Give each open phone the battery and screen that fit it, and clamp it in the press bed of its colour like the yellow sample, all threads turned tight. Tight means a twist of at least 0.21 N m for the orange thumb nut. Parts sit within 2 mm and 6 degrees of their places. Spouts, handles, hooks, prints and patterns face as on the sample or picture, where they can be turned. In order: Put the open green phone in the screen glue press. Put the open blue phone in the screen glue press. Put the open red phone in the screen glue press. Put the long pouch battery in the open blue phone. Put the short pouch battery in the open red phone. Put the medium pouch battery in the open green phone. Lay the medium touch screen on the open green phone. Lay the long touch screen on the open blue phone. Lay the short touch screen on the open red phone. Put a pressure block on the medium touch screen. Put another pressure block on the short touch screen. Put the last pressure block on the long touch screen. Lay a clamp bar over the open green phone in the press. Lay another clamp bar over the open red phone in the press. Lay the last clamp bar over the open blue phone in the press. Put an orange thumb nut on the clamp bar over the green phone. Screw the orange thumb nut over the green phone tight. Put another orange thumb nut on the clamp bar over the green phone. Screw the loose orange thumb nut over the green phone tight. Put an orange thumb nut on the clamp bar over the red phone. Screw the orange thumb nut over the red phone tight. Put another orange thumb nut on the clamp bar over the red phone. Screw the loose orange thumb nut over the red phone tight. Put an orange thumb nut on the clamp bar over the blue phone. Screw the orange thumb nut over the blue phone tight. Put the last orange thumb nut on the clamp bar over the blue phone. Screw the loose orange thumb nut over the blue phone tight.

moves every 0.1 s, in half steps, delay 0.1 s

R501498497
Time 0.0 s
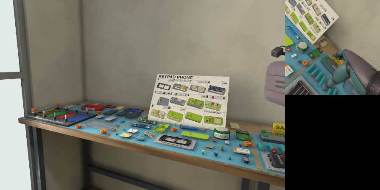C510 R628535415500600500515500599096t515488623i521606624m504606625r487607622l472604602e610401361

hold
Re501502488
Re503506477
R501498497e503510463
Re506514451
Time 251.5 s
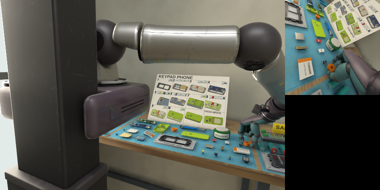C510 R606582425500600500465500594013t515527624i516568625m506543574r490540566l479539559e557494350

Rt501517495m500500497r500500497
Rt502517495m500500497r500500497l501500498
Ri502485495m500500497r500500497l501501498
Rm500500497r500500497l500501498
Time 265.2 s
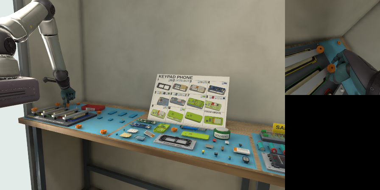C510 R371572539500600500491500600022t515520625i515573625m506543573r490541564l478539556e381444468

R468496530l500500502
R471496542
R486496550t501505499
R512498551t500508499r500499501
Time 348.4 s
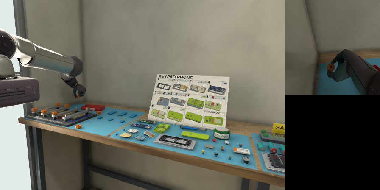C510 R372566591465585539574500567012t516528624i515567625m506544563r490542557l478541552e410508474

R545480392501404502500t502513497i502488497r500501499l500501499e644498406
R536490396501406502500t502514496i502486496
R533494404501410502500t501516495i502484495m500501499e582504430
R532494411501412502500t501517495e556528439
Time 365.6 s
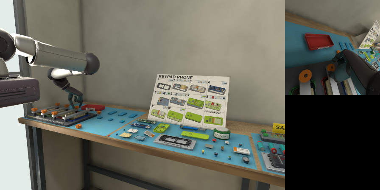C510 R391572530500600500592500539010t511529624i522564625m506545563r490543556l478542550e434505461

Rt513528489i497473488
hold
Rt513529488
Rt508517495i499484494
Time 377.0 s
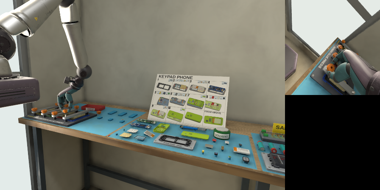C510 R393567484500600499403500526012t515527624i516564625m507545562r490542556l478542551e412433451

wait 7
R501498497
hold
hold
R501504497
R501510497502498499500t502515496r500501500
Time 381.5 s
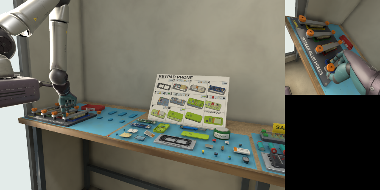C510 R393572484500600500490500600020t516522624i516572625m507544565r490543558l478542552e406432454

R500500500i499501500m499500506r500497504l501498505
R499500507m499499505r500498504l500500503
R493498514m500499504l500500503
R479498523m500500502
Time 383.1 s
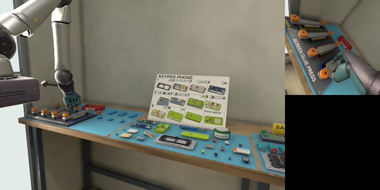C510 R396571490500600500490500600014t510529623i515573625m506544574r490540566l479539559e408433453

R449502490t506490501
R454500519t509494501
R467500544t512500501
R495498553t510506500
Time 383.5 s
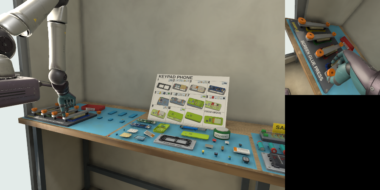C510 R390572488500600500490500600033t511510625i515573625m506544574r490540566l479539559e403433455

R521498550t506511500
R541498527t501513499
R552498503t497511499
R546500475t495506499
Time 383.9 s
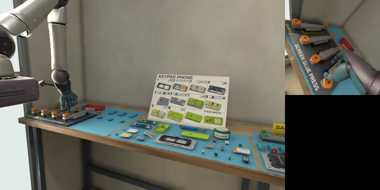C510 R391572495500600500491500600021t525522624i515573625m506544574r490540566l479539559e403433456

R531500453t493500500
R505502443t491495501
R480502446t492489502
R459504464t495483503
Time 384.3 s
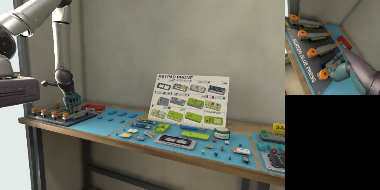C510 R396571491500600501491499600007t514536621i515573625m506544574r490540566l479539559e408433453

R448504486t501479504
R451502513t505480504
R462500537t511489502
R493500552t515500501
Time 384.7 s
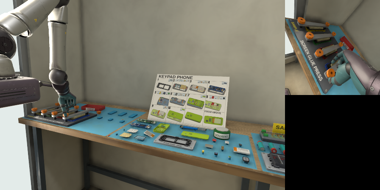C510 R390572488500600500490500600035t504508624i515573625m506544574r490540566l479539559e404433455

R519500551t514509501
R541498532t509516501
R552498509t501520500
R549498478t497518499
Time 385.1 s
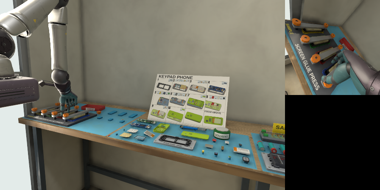C510 R391572495500600499491501600035t529508625i515573625m506544574r490540566l479539559e403433456

R538498458t491516499
R515500445t486507500
R486500445t486495502
R462502460t487486504
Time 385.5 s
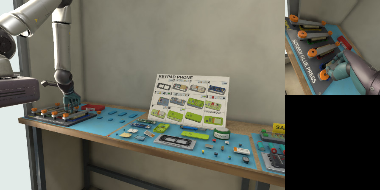C510 R395572491500600501491499600002t527541619i515573625m506544574r490540566l479539559e408433453

R450502481t484477505
R455500507497492499500t485470506
R466502526497484499500t490465506
R488502536498478501500t494463505
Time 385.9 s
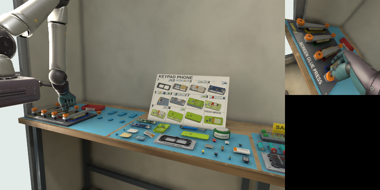C510 R389572490500600501489499599004t509539619i515573625m506544574r490540566l479539559e404433455

R510502537498474501500t498465503
R533504520498474501500t502471501
R548504498498474501500t504476500
R549504471500474500500t501481499
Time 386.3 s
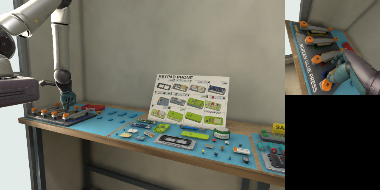C510 R389571496500600500476500597026t512517624i515573625m506544574r490540566l479539559e407434454

R538504448500474500500t500482499
R513502432t504487500
R495500436t504507501
R488498449t502517501
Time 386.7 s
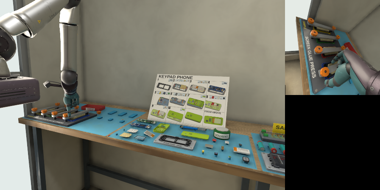C510 R395572489500600500465500594043t513500624i515573625m506544574r490540566l479539559e419435448

R490500463500498500500t501517500
Rt501511499
R499500487
hold
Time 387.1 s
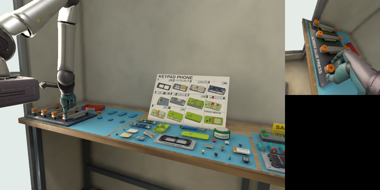C510 R393572484500600500463500593024t515519624i515573625m506544574r490540566l479539559e419434448

Rt500501500
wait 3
Rt500504500i500495500
hold
R497500499500502500500t500504500i500495500
R497500499500504500500t500504500i500495500
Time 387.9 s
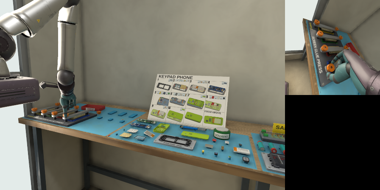C510 R393572484500600500463500593019t515523624i515570625m506544574r490540566l479539559e419434448

Rt500504500i500495500
R499500498500506500500t500504500i500495500
R501498497500508500500i500496499
R501498497500516500500t501514496i502485495m500500498r500500498l500500499
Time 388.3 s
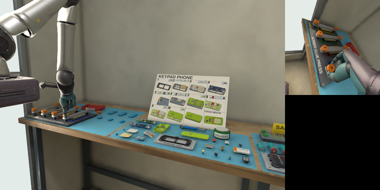C510 R393572484500600500465500594013t515526624i515566626m506544574r490540566l479539559e418434448

R501500497500524500500t502524492i504475491m500500497r500500497l500500497
R501500497500532500500t503528489i505472488m500500497
R499498498500540500500m500500497r500500497l501500497
R499498498500544500500t503528489i505471488m500500497r500500497
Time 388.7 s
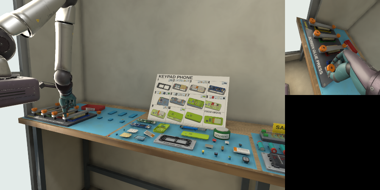C510 R393572484500600500475500597011t515528624i515564625m506544571r490540563l479539557e414434450

R501498497500546500500t504528490m500500497l501501498
R501498497500546500500m500500497r500500497l500500498
R501498497500546500500t507529489m500500497l500500498
R500498496499546498500
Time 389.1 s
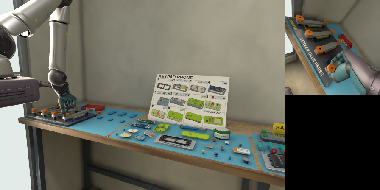C510 R393572484500600500498500600010t512528624i517564625m506544567r490540560l479540554e407433454

R500498496499546498500m500500497r500501498l500501498
R500498496499546498500
R498498496500546500500
R498498496500546500500t507529489m500501499r499501499l500501499
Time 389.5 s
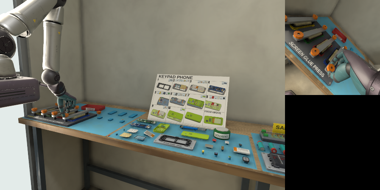C510 R393572484500600500522500597010t514528624i517564625m506544564r491541558l479540552e399433457

R498498496500546500500
R498498496500546500500
R498498496500546500500t507529489r500501499
R498498496500546500500
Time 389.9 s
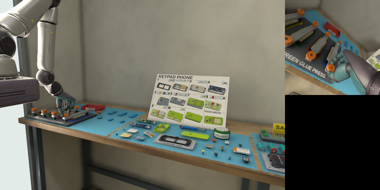C510 R393572484500600500545500589011t514528624i517564625m506545563r490542557l478541551e391433459

R498498496500546500500
R497498499500546500500
R497498499500546500500
R497498499500546500500
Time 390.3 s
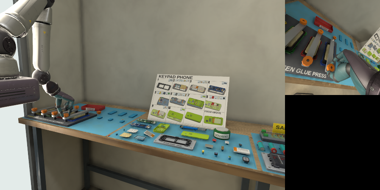C510 R393572484500600500566500575011t516528624i517565626m506545563r490542556l478541551e384433460

R497498499500546500500
R497498499500546500500
R497498499500546500500
R499498498501546502500
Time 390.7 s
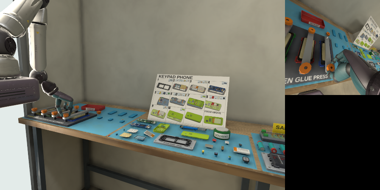C510 R393572484501600500582499557011t516528624i517565626m506545563r490542556l478541551e378433460

R497498499501546502500
R497498499501546502500
R497498499500546500500
R497498499500544500500
